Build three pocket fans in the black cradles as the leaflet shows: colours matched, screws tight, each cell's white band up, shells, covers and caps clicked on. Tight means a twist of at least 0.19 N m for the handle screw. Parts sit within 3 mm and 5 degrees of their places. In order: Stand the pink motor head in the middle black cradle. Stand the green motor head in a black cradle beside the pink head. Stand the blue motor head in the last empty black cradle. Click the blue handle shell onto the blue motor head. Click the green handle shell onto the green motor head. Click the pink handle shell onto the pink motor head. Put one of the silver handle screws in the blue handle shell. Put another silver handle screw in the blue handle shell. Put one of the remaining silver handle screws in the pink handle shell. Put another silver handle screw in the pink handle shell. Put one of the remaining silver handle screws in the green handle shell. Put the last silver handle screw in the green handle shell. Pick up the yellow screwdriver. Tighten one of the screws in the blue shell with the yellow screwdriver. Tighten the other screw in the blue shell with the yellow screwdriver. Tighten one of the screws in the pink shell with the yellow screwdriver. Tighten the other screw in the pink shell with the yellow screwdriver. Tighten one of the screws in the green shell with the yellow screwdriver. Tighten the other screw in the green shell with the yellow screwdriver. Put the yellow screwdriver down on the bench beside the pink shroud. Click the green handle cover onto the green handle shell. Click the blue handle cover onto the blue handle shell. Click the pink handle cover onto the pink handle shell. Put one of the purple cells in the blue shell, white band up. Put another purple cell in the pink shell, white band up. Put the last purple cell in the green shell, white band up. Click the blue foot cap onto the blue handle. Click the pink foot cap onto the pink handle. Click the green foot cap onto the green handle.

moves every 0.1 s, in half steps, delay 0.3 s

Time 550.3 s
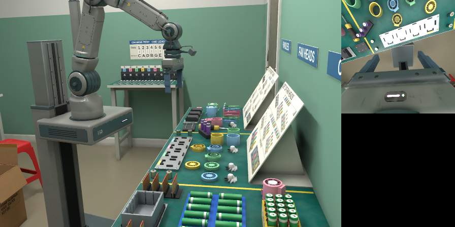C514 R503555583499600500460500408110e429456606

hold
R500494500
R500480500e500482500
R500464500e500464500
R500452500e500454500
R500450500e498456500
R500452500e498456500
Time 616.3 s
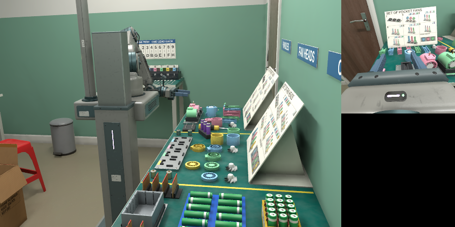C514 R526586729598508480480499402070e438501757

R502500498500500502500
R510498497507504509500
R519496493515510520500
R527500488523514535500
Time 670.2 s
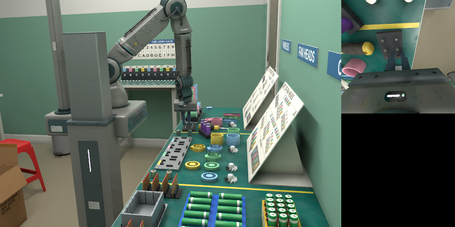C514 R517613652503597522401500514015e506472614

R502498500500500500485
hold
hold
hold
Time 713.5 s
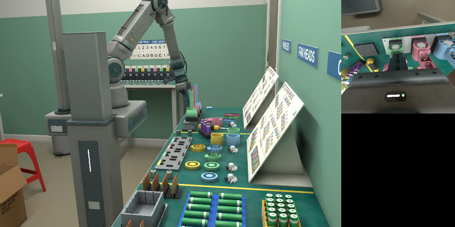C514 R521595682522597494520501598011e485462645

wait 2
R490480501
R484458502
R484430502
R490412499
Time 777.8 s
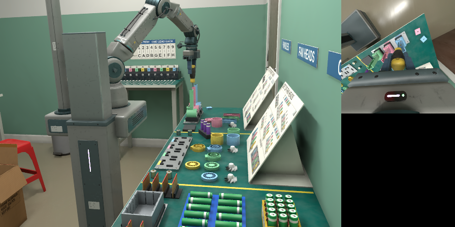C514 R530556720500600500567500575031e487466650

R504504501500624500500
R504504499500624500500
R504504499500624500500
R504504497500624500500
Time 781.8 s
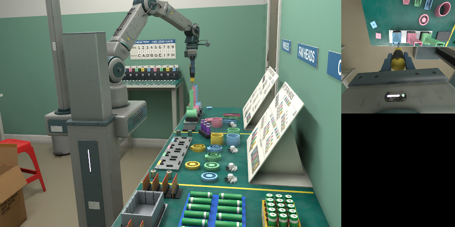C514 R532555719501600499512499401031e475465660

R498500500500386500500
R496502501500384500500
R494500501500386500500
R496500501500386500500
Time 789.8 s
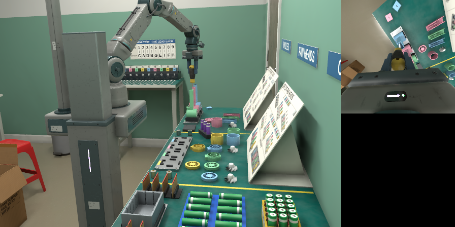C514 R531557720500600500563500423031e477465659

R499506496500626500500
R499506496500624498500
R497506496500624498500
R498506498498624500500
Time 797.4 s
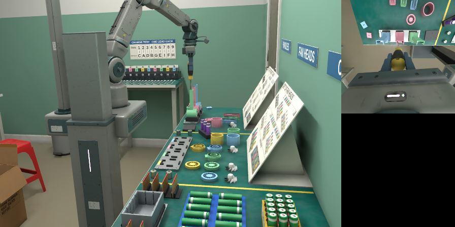C514 R528549702501600499494499400031e466454650

R502518500
R500524500
R500524500
R500520500
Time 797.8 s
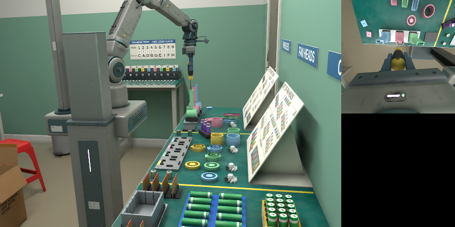C514 R528551702501600499494499400031e467455651

R500516500500502500500
R500510500500516500500
R500506498500536500500
R500506498500566500500
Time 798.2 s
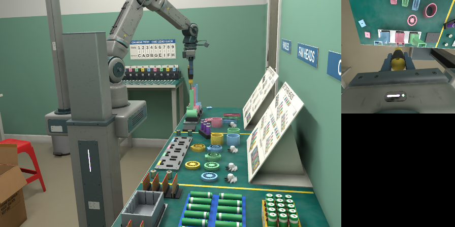C514 R528555702501600499494499400031e468456652

R497506496500592500500
R497506496500604500500
R497506496500608500500
R496506499500608500500
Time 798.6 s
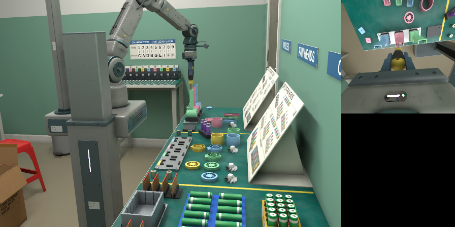C514 R528556702501600499461499408031e466457655

R496506499500608500500
R496506499500608500500
R496506501500610500500
R494506501498610500500
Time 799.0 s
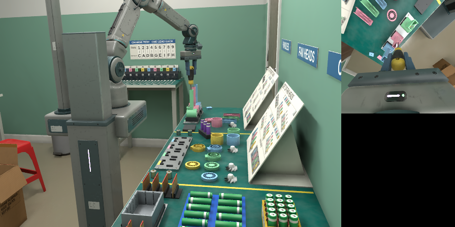C514 R528556701500600499408500460031e461458659

R494506503498608500500
R496506503500608500500e483512523
R496504503500602500500
R498496500500566500500
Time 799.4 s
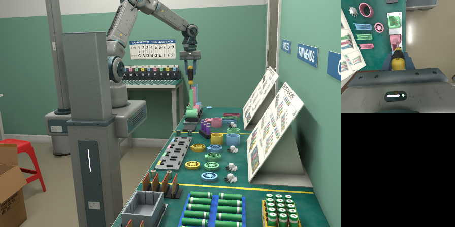C514 R527556701500600498406500535031e457460664

R498488500500518500500
R500488498500458500500
R502492498500410500500
R504498499500384502500
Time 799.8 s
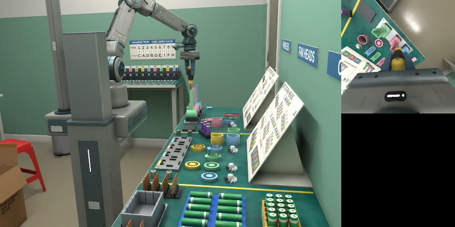C514 R526555701500600498439501580031e454461666

R506500499500380502500
R506500499500380500500
R504498499502380500500
R502500502500380500500
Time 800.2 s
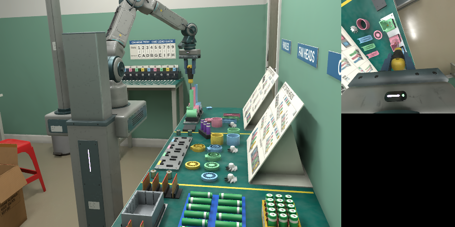C514 R527554701500600498404500527031e459458661

R504500501500380500500
R505500503500380502500
R503498504500380502500
R501498504500380500500
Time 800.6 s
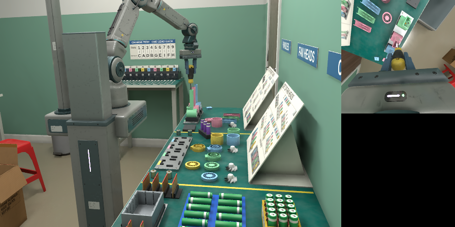C514 R528554701501600499417500444031e463457656

R501500504502378500500
R499500504500378500500
R499500504500380500500
R499498504500380500500
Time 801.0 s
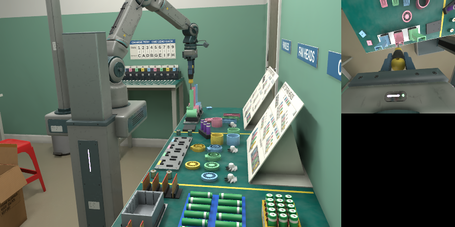C514 R528554702501600499489499401031e468456652

R497500505500380500500
R496500503500380500500
R496500503500380500500
R496500501500378500500
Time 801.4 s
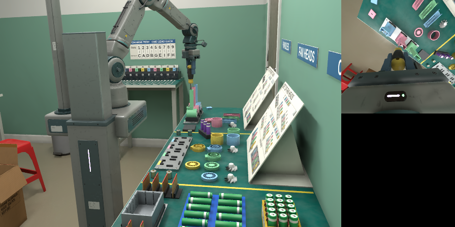C514 R528554703500600500570500428031e472456648

R496500499500378500500
R496500499500380500500e527502474
R495500497500380500500
R495500497500380500500
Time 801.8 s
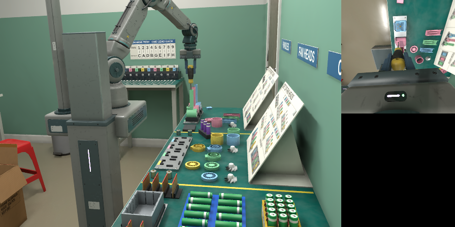C514 R527555703500600500600500507031e476456644

R495500497500380500500
R497498496500380500500
R499500494500380500500
R501500494500380500500
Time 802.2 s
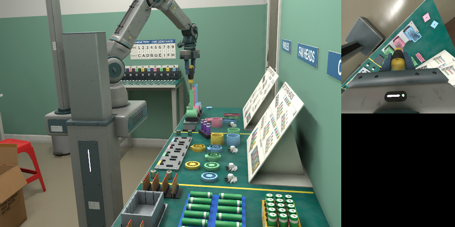C514 R526555703499600500559501581031e481456639

R501500496500378500500
R502500498500378500500
R502500498500388500500
R502506498500428500500
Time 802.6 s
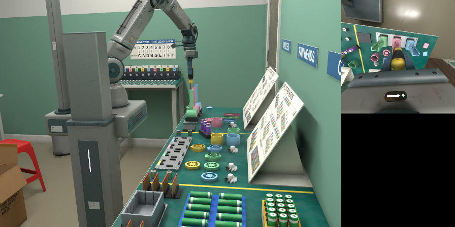C514 R526555702500600499476501597031e486458634

R500510498500474500500
R498510500500514500500
R498506502500532500500
R500504502500526500500
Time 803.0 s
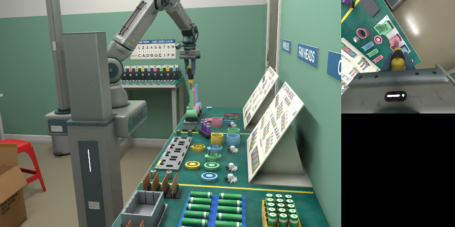C514 R527555701500600499422501563031e489459632

R500504500
hold
hold
R500504502500548500500
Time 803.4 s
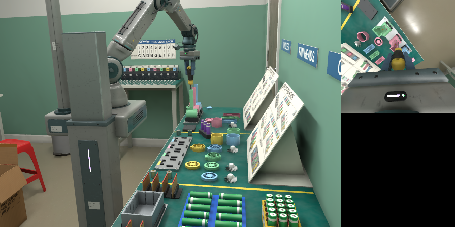C514 R526556702500600499432501573031e488459633

R499504504500596502500
R499506504500618500500
R499506504500620500500
R499506504500620500500
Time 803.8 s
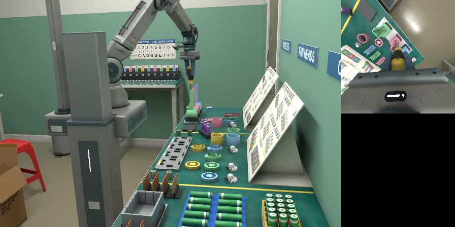C514 R526556702500600499449501586031e486458634

R501506506500622500500
R501506506500622500500
R503506504500622500500
R503506504500620500500
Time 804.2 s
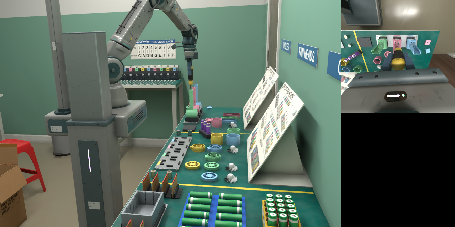C514 R526556702499600499531501595031e481457639

R504506501500620500500
R504506501500622500500
R504506501500622502500
R504506499500622500500
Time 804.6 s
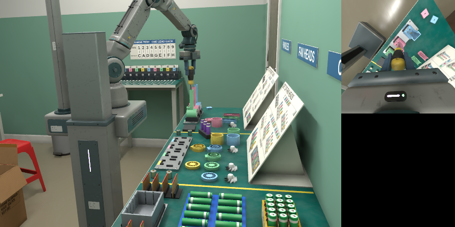C514 R527556703500600500592500539031e477456644

R504506499500620500500
R502506498500620500500
R502506498500622500500
R501506496500622500500
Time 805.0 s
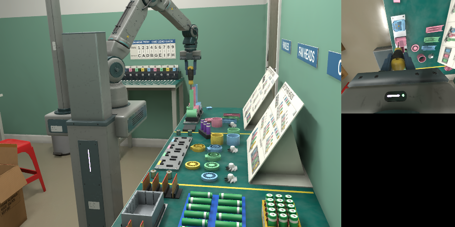C514 R528556703500600500590500456031e473456648

R501506496500622500500e486504516
R499506496500622500500
R499506496500622502500
R497506496500620500500
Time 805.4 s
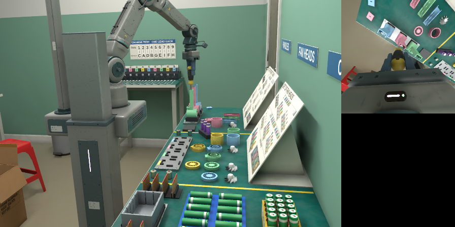C514 R528556702501600500526499403031e469456652

R495506497500620500500
R495506497500622500500
R496506499500622500500
R496506499500622500500
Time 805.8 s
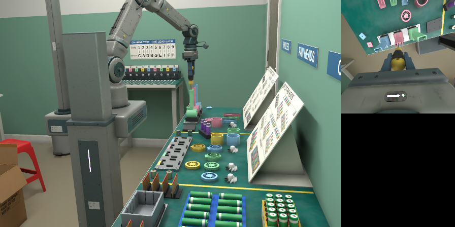C514 R528556701501600499445500417031e464457656

R494506501500620500500
R494506501500620500500
R494506503500622500500
R496506503500622500500
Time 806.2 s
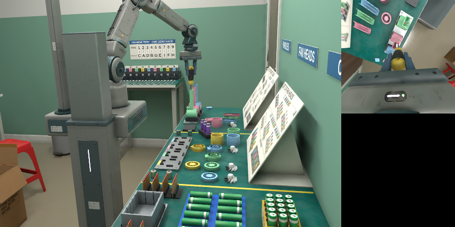C514 R527556701500600499401500487031e459458661

R496504503500614502500
R498498502500574500500
R498490502498522500500
R500488500500458500500
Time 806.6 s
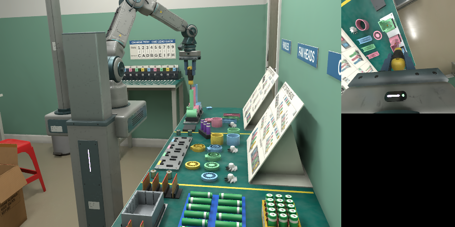C514 R526556701500600499425501566031e455461667

R504492497500410502500
R505498495500386502500
R504500499502380500500
R502500500502380500500
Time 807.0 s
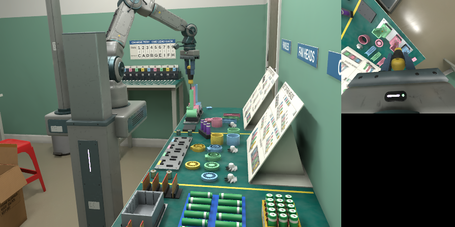C514 R526555701500600498425501566031e455460665

R504498499500380500500
R506498501500380500500
R505500503500378500500
R503500504500378500500
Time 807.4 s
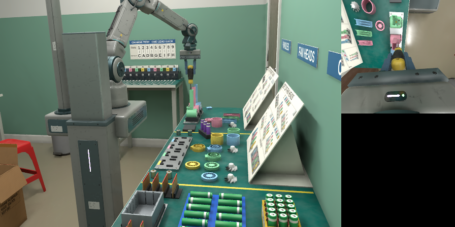C514 R527555701500600499401500486031e460458659

R503500504500380500500
R503500504500380502500
R501498504500380502500
R499498504500380500500
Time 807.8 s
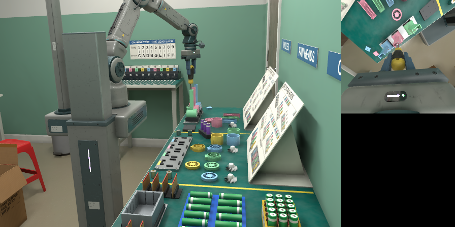C514 R528555702501600499448500415031e465457655

R499500504500380500500
R499500504500380500500
R498500502500378502500
R496498503500378500500
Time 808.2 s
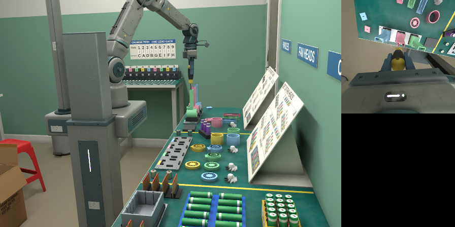C514 R528555703500600499531499405031e469456651

R494500501500380500500
R494500501500380500500
R496500499500380500500
R496500499500380500500
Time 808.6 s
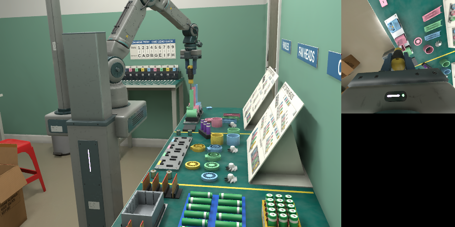C514 R528555703500600500593500464031e473456647

R496500499500380500500e527502474
R496500499500378502500
R499500496500380502500
R499500496500380500500
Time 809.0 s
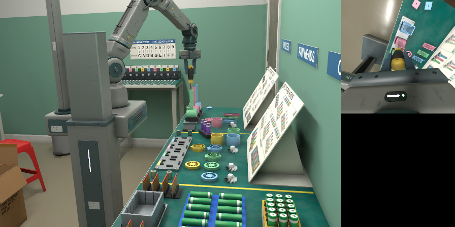C514 R526555703500600499588501548031e478456642

R497500496502380500500
R499500494500378500500
R501500494500378500500
R501500496500380500500
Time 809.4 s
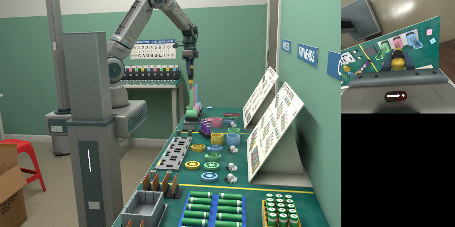C514 R526555703499600499520501598031e483457637

R501500496500388500500
R502506498500428500500
R500510500
R498508502500512500500
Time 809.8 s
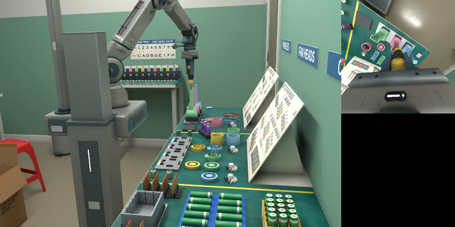C514 R526555702500600498438501578031e488459633

R500506500500532500500
R500506500500526500500
hold
hold
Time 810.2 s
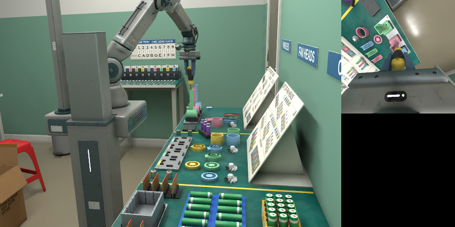C514 R526556702500600499427501569031e488459633

hold
R500506502500550500500
R498506502500596500500
R499506504500618500500
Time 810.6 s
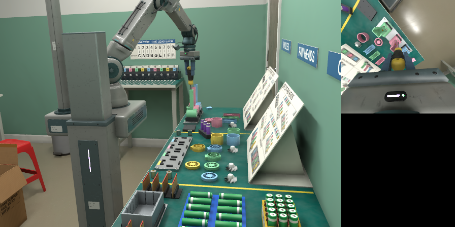C514 R526556702500600499433501574031e488459633

R499506504500622500500
R501506504500622500500
R501506506500622500500
R503506504500622500500
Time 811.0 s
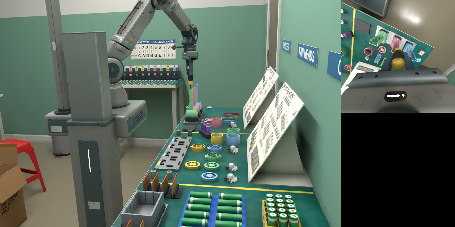C514 R526556702500600499490501599031e483457637

R503506504500622500500
R505506503500622502500
R505506503500622500500
R504506501500622500500
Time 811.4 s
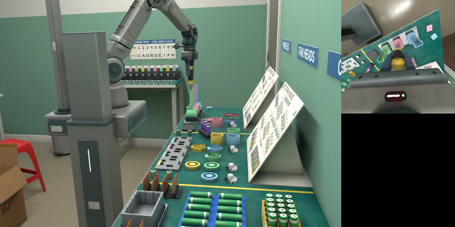C514 R526556703499600500569501573031e479456642

R504506499500622500500
R504506499500622500500
R504506499500620500500
R502506498500620500500
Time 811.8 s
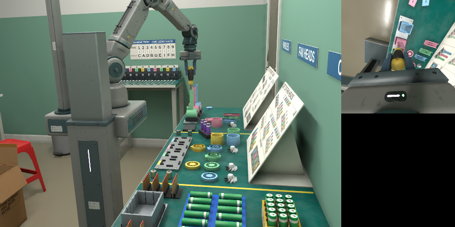C514 R527556703500600500600500496031e474456646

R502506498500622500500
R501506496500622500500
R501506496500622502500
R499506496500622500500
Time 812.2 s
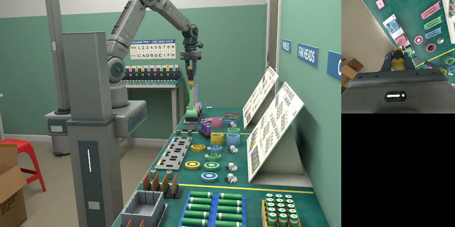C514 R528556703501600500563500422031e470456651

R499506496500622500500
R497506496500622500500
R497506496500622500500
R496506499500622500500
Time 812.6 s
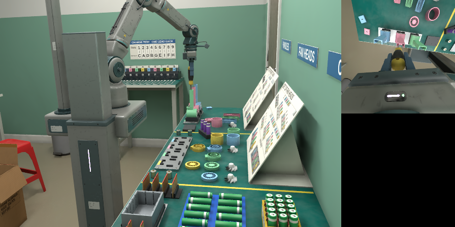C514 R528556702501600499482499402031e466457655

R496506499500622500500
R496506499500620500500
R496506501500620500500e481510523
R494506501500622500500
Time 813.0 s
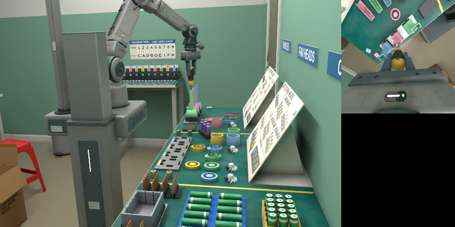C514 R528556701500600499414500449031e461458660

R494508503498622500500
R494508503498622500500
R496506503498614500500
R498498502500574500500
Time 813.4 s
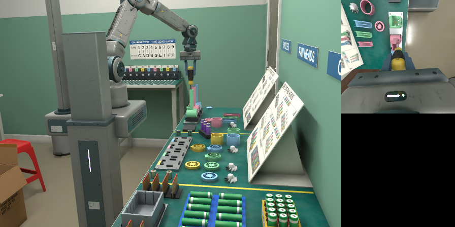C514 R527556701500600499405500531031e456460665

R498490500500522500500
R500490500500460500500
R502492498500410500500
R506496497500386500500
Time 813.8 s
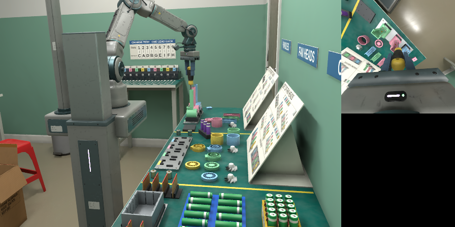C514 R526556701500600499442501581031e453462668

R506498497500380502500
R504498499500378502500
R504500501502380500500
R504500501502380500500
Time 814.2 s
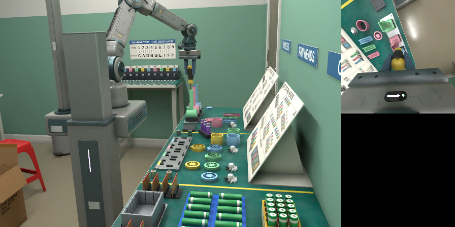C514 R527555701500600498405501531031e457459663

R504500501500380500500
R505500503500380500500
R503500504500380500500
R501500504500378500500
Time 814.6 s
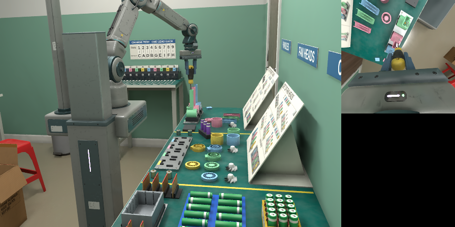C514 R528555701500600499416500446031e462457658

R501498504500378500500
R501498504500380502500
R499500504500380502500
R499500504500380500500
